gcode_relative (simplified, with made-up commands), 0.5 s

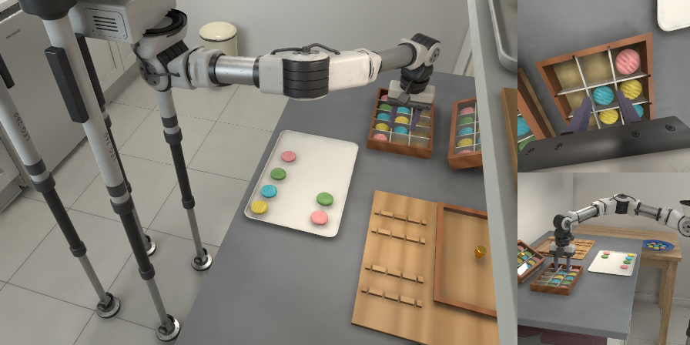R 815 223 40, 0 0 -100, -100 -1 0, 45. Base. Camera 738 -783 758, -24 68 -69, 95 31 -2

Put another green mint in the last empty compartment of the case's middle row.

G91 G1 X-33.0 Y-68.1 Z17.5 A0.0 B0.0 C0.0 S49.0
